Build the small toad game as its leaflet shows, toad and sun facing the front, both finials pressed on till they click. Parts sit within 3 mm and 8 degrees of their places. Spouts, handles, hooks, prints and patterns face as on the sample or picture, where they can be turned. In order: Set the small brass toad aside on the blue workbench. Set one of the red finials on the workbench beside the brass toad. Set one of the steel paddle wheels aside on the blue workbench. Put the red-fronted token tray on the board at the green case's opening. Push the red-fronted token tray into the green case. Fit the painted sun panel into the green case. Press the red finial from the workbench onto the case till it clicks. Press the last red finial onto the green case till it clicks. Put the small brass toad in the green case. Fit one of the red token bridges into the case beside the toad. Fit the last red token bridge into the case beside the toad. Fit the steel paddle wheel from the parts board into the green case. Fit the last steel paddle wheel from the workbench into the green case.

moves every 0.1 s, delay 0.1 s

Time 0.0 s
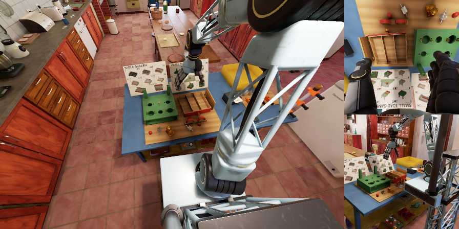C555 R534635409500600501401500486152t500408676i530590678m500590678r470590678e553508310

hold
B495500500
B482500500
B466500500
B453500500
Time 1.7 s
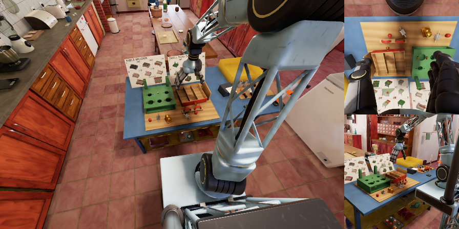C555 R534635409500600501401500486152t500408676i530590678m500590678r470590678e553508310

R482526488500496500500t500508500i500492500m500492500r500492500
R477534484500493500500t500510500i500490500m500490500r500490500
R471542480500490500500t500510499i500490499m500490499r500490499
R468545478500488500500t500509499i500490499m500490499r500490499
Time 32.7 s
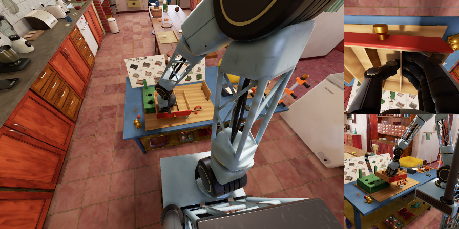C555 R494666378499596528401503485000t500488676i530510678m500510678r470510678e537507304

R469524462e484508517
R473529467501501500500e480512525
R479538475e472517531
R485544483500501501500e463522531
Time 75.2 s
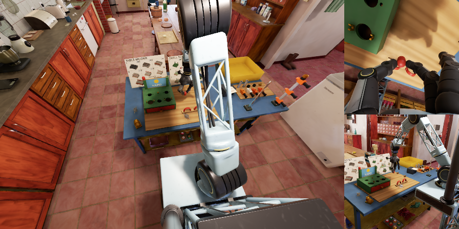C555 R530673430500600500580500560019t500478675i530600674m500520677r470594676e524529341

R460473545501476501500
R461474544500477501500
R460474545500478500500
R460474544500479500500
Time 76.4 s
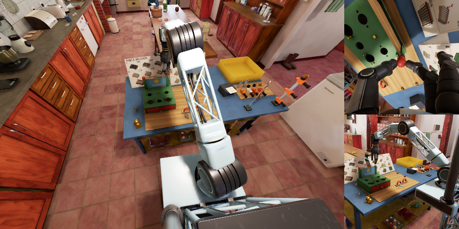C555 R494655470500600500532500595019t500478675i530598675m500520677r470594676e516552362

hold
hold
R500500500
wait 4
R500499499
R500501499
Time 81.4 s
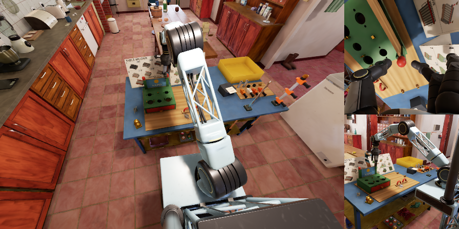C555 R494660469500600500532500595052t500461676i530617663m500537678r470618663e516552362

R500499500i500504496r500504497
R500490500500501500500i500502498r500501499
R499480498500502500500
R492473486500504500500
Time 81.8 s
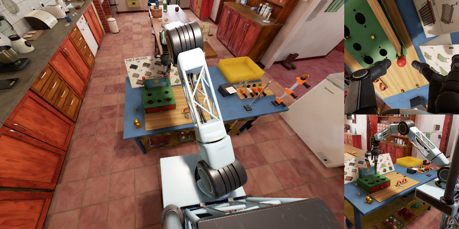C555 R494659469500600500532500595054t500460676i530624658m500537678r470624657e516552361

R483474471500505500500r500501499
R472488457500507500500
R467505449500508499500
R466518445499510499500
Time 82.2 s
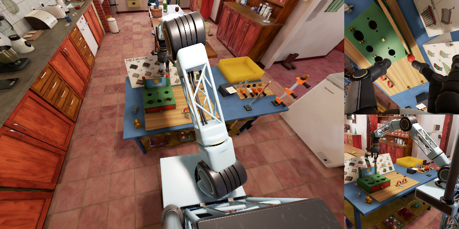C555 R488649459499600501539500592054t500460676i530624657m500537678r470625657e514542352

R466520445499511500500
R466520445499511500500
R465520445500511500500
R465521445500512500500
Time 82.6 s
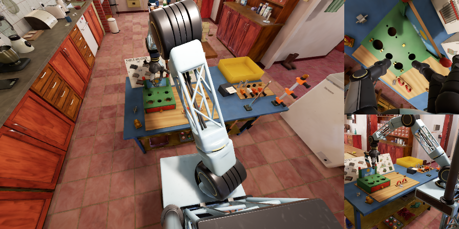C555 R474657437500600500552500585054t500460676i530624657m500537678r470625657e506534339

R466520445499512500500
R466520446499512500500
R465521446499512500500
R465521445500512499500
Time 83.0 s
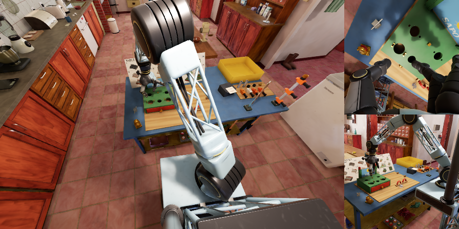C555 R459666414500600500566500575054t500460676i530624657m500537678r470625657e498530328

R466520445500511500500
R466520445500510500500
R467521446499510500500
R468526449499509500500
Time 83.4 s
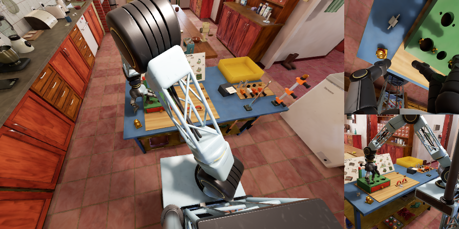C555 R445674392500600500578500563054t500460676i530624657m500537678r470625657e490529317

R471530455500507500500
R480530468500505500500
R489527482500504500500
R496521494
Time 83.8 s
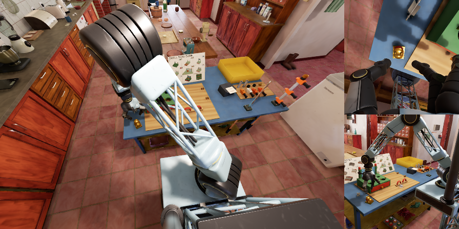C555 R434686374501600500584499554054t500460676i530624657m500537678r470625657e481532310

R499515498
R500508500500500501500
R501505500
hold
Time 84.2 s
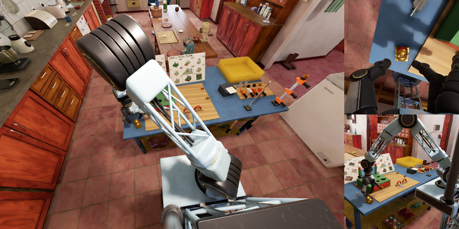C555 R433693372500600500585500552054t500460676i530624657m500537678r470625657e477535311

hold
hold
hold
R502505499500501500500
R502512498
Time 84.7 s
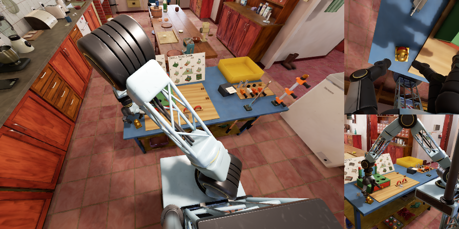C555 R433693372500600500585500552054t500460676i530624657m500537678r470625657e477535312

R502517498
R501519499
R501520500
R500520500
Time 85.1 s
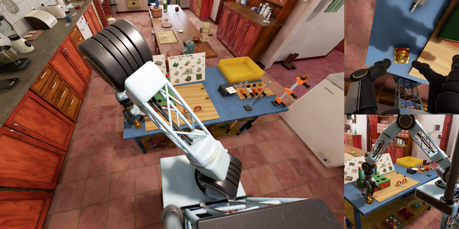C555 R433699371500600500586500552054t500460676i530624657m500537678r470625657e475538314

R500517500
R500514500
R501509500
hold
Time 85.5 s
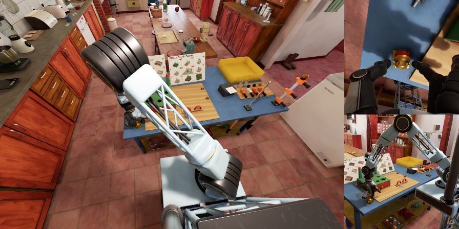C555 R433707371500600500586500552054t500460676i530624657m500537678r470625657e472543317

hold
hold
Rt500501500m500499500
Rt500505500m500495500
hold
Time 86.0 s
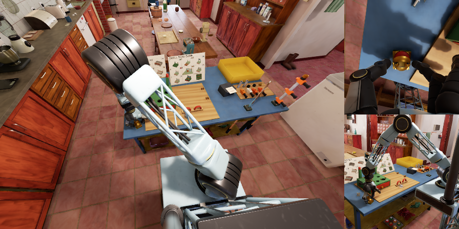C555 R434708371500600500586500552054t500460676i530624657m500537678r470625657e472543317

hold
Rt500505500m500496500
Rt500505500m500496500
Rm500496500
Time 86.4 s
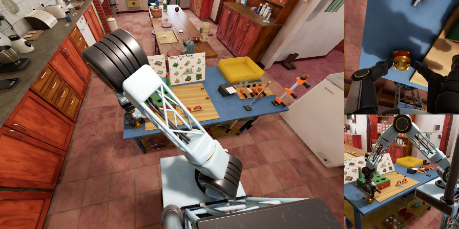C555 R434708371500600500586500552044t500465676i530624657m500532678r470625657e472543317

Rt500505500m500496500
Rt500504500m500496500
Rt500499500m500500501
Rt500507498i500497502m500489497r500497503
Rt500515495i500494505m500477491r500493506
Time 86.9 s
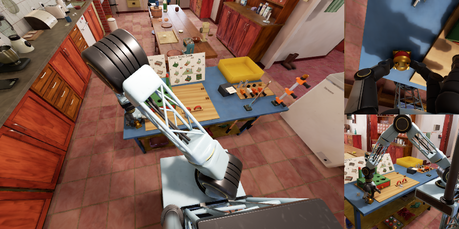C555 R434708371500600500586500552037t500469676i530624657m500529678r470625657e472543317

R500498500t500521493i500492506m500468487
R500490500i500492506m500470488r500492506
R500478500t500521493i500492506m500469488r500492506
R500461500500498500500i500492505r500492506
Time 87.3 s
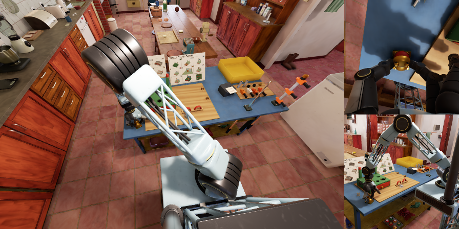C555 R434707371500600500586500552032t500471675i530617663m500526677r470618663e473543316

R501447502500494500500i500492505r500492505
R504440508500482500500i500492505r500492505
R508442515500469500500i500493504m500469487r500492505
R514455526499461500500i500494504r500492505
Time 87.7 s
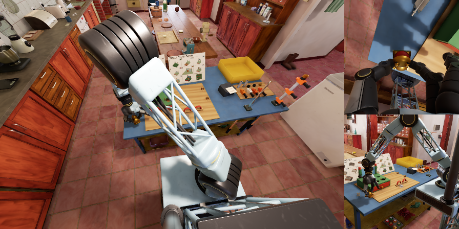C555 R434688372500600500579500561032t500471675i530607669m500526678r470608670e481532311

R518469533499459500500i500494504r500493504
R520484537499459500500i500494503
R520493538500459500500i500493504
R520499537500459500500
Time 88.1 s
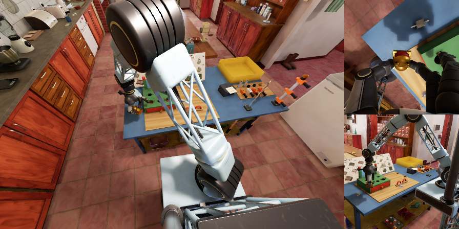C555 R440674384500600500534500594032t500471675i530600673m500526678r470600675e494527317

R520501536500459500500i500496502r500498501
R519502535500459500500
R519502534500459501500
R519501534500459501500
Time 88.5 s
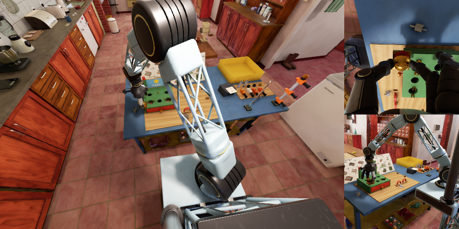C555 R448675399501600500476500597032t500471675i530594676m500526678r470598675e502530330

R520501534500459500500
R519501535500459500500
R519501536500459500500
R521502538500459500500
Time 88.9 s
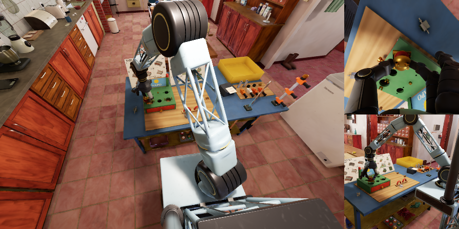C555 R456675413500600500426500568032t500471675i530594676m500526678r470598676e511534341

R522501540500460501500
R523503543500460501500
R524504545500462500500
R521505539500470500500
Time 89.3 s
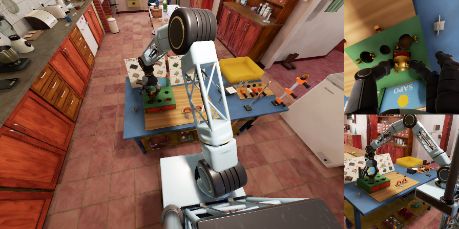C555 R465677430500600500401500516032t500471675i530594676m500526678r470598676e521540354

R516505530500479500500
R510505518501488500500
R505505509501494500500
R502505503
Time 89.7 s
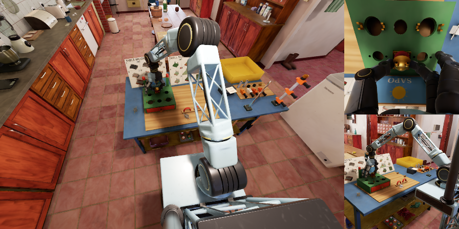C555 R471679443500600500401500483032t500471675i530594676m500526678r470598676e527548362

R501503501
R500501500500500500500
hold
hold
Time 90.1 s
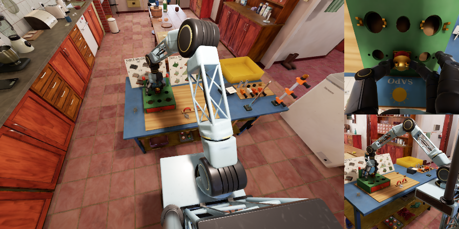C555 R472681444500600500402500481032t500471675i530594676m500526678r470598676e528549363

hold
R501499500
R501499501500499500500
R500500501
R500502501
R500504500
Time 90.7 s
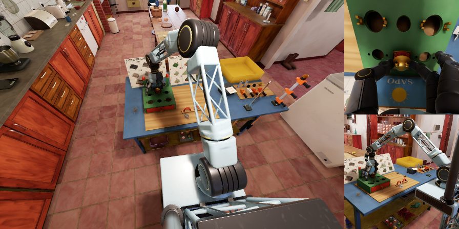C555 R472682444500600500402500480032t500471675i530594676m500526678r470598676e528550364

R500505500
R500505499
R500504499
R501504500
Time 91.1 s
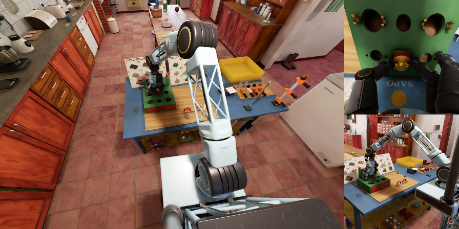C555 R472684444500600500402500480032t500471675i530594676m500526678r470598676e527551365

R501503500
hold
R499499500
hold
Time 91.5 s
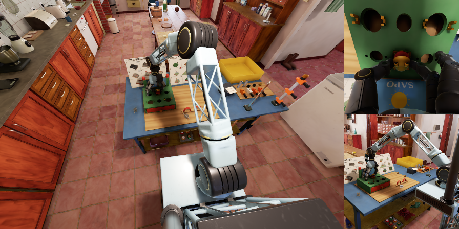C555 R472685444500600500402500480032t500471675i530594676m500526677r470598676e527551365

hold
R501499499
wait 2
R500500499t500512496m500482494
Rt500501500m500498500
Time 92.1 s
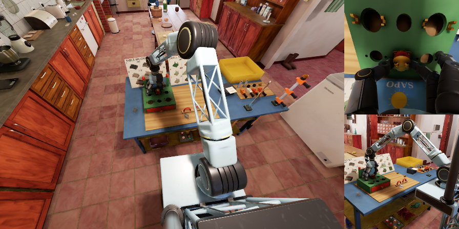C555 R472685444500600500402500480032t500471675i530594676m500526677r470598676e527551365

Rt500499500m500501500
hold
Rt500500499m500501500
R500500500t500499500
Rt500496500m500504500
Rt500493500i500514493m500508500r500513492
Rt500492500i500520489r500520488
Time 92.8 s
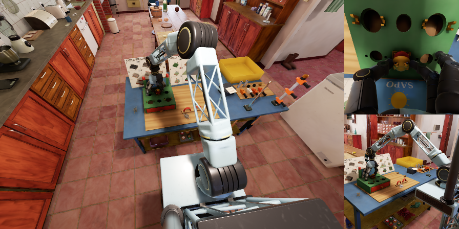C555 R472685444500600500402500480040t500467676i530594676m500530678r470598675e527551365

Rt500496500i500522486m500504500r500520487
Rt500499500i500516489r500514490
Ri500512491
R500496500i500508494r500508493
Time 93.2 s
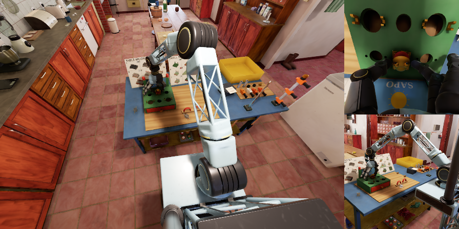C555 R472685444500600500402500480050t500462676i530618662m500536678r470618663e527551365

R500488500r500505496
R502476499500498500500r500503497
R507465496500494500500
R518464490500488500500r500501499
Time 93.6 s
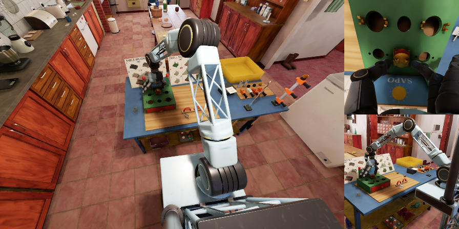C555 R473679444500600500402500478050t500462676i530624657m500536678r470624658e528549363

R534475480500480500500
R548492473499472500500
R553507471499467501500
R552515472499464501500
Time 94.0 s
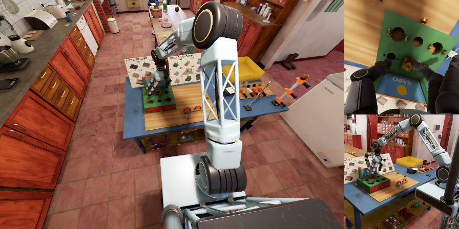C555 R487671436500600501414500449050t500462676i530624657m500536678r470625657e539538356

R550518472499463500500
R548517472499463500500
R548517472499463500500
R549517473499463500500
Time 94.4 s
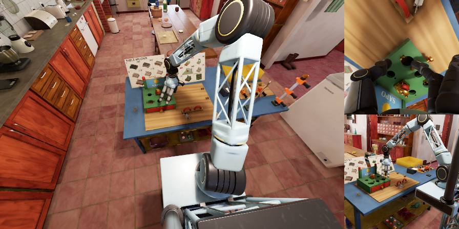C555 R507678424499600500452500412050t500462676i530624657m500536678r470625657e556534352

R550517472499463499500
R550518472499466499500i500500499
R547518473499471500500
R539517478499478500500i500501499
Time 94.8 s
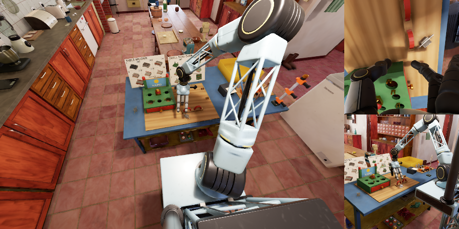C555 R528685413500600500500500400050t500462676i530623659m500536678r470625657e572532348

R528514484499486500500i500505496
R517511490499493500500i500505496
R509508494499497500500i500503497
R505507497500498500500
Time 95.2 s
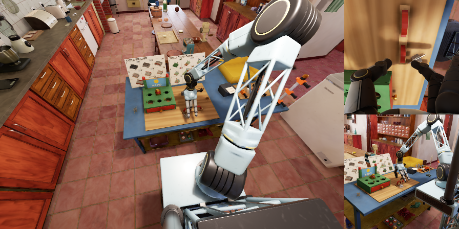C555 R538690407500600499519499402050t500462676i530625657m500536678r470625657e582533346

R501505499
R500504500500500499500
Ri500503497
hold
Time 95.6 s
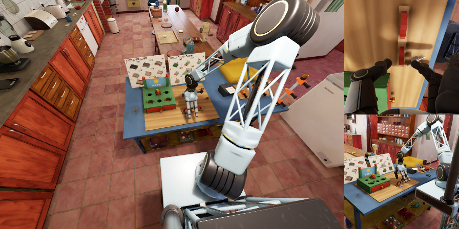C555 R539692406500600499520499402050t500462676i530622659m500536678r470625657e582534347

hold
R498506500t500501500i500503497m500499500
R496513500500501501500t500504500m500495500
R497517499t500508500m500492500
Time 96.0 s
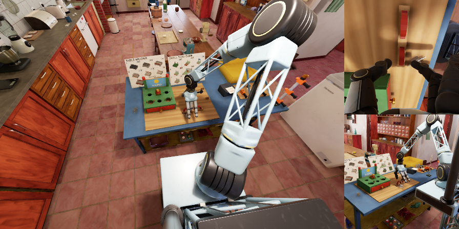C555 R538694407500600499520499402050t500462676i530622660m500535678r470625657e581534348

R499516499t500511500i500503497m500490500
R500510500t500503499i500503497m500496499r500499501
R500504500t500509498i500500499m500486496r500495504
Rt500501500i500504496m500499500r500500499
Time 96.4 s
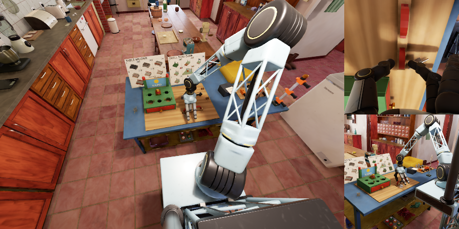C555 R538700406500600499519499402033t500470675i530621661m500526677r470624657e581538351

Rt500500501r500501499
Rt500507499i500504497m500492498r500499501
Rt500500501i500505495m500501501r500502499
Rt500503500m500498501
